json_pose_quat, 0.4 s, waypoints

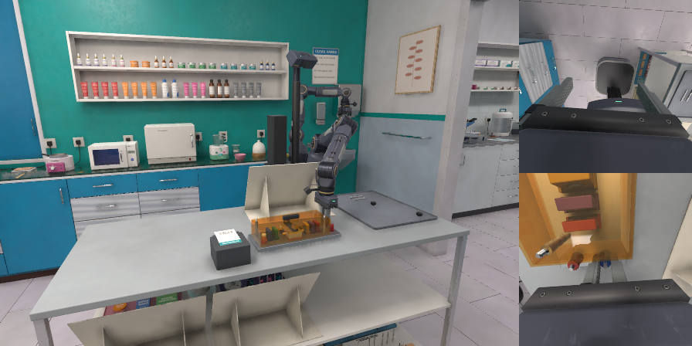R -182 -703 42, -1 0 -100, -7 100 0, 17. L 419 151 385, 0 0 -100, 0 -100 0, 110. Base. Camera -764 -1747 537, 26 94 -23, 96 -27 -1
{"right": {"position": [-0.182, -0.703, 0.042], "rotation": [0.003, 0.033, -0.999, 0.001], "gripper": 0.017}, "left": {"position": [0.419, 0.151, 0.385], "rotation": [0.001, -1.000, 0.000, 0.001], "gripper": 0.110}, "base": [0.000, 0.000, 0.000]}

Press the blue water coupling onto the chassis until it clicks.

{"right": {"rotation": [-0.002, 0.033, -0.999, -0.001], "gripper": 0.028}, "left": {"rotation": [0.000, -1.000, 0.000, 0.000]}, "base": [0.001, 0.000, 0.000]}
